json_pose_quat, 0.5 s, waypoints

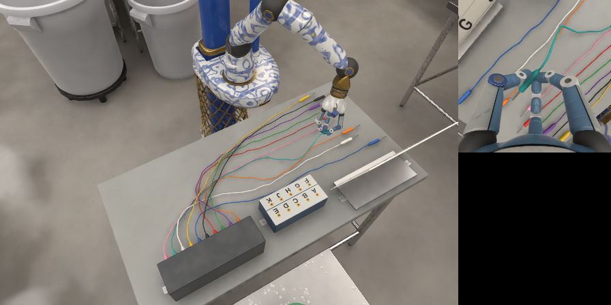R 548 111 987, 24 -32 -92, -95 -28 -15, 6, tips 0 -14 146, 7 7 143, -5 7 143. Base. Camera 1080 -560 2007, -51 24 -83, 47 88 -4
{"arm": {"position": [0.548, 0.111, 0.987], "rotation": [0.054, 0.777, -0.596, 0.198], "gripper": 0.006, "thumb": [0.000, -0.014, 0.146], "index": [0.007, 0.007, 0.143], "middle": [-0.005, 0.007, 0.143]}, "base": [0.000, 0.000, 0.000]}

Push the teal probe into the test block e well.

{"arm": {"position": [0.610, -0.006, 1.057], "rotation": [0.168, 0.770, -0.466, 0.403], "thumb": [0.000, 0.009, 0.132], "index": [-0.004, -0.012, 0.131], "middle": [0.003, -0.011, 0.133]}}
